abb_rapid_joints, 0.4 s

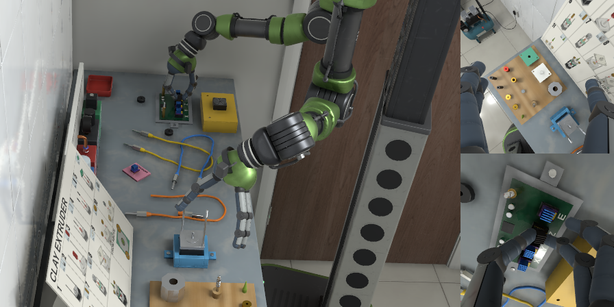R joints 5 2 77 37 -55 116, 516 -200 39, 3 0 -100, -71 -70 -2, 21, tips 0 -9 146, 12 44 146, -12 15 148. L joints 80 -12 127 47 -92 74, 249 583 284, 23 51 -83, 91 -42 0, 126, tips 0 75 145, 12 -74 147, -12 -74 147. Torso joints 845. Base. Camera 91 1661 1281, 10 -79 -60, -97 -21 12
T_ROB_R: MoveAbsJ [4.6,1.9,77.2,36.8,-54.8,115.6], vmax, fine, tool0;
T_ROB_R: g_MoveTo 21.4;
T_ROB_R: Set_thumb [0.0,-9.2,145.7];
T_ROB_R: Set_index [11.5,44.0,146.3];
T_ROB_R: Set_middle [-11.5,14.7,147.5];
T_ROB_L: MoveAbsJ [79.8,-12.4,127.0,47.0,-92.1,74.3], vmax, fine, tool0;
T_ROB_L: g_MoveTo 126.1;
T_ROB_L: Set_thumb [0.0,75.2,145.4];
T_ROB_L: Set_index [11.5,-74.1,146.5];
T_ROB_L: Set_middle [-11.5,-74.1,146.5];
Set_torso [844.6];
Set_base [0.0,0.0,0.0];

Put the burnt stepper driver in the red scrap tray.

T_ROB_R: MoveAbsJ [6.0,-1.3,80.3,41.6,-52.3,110.0], vmax, fine, tool0;
T_ROB_R: g_MoveTo 6.4;
T_ROB_R: Set_thumb [0.0,4.4,139.2];
T_ROB_R: Set_index [11.5,44.4,146.3];
T_ROB_R: Set_middle [-11.5,-13.0,132.8];
T_ROB_L: MoveAbsJ [79.7,-12.4,127.0,46.9,-92.0,74.3], vmax, fine, tool0;
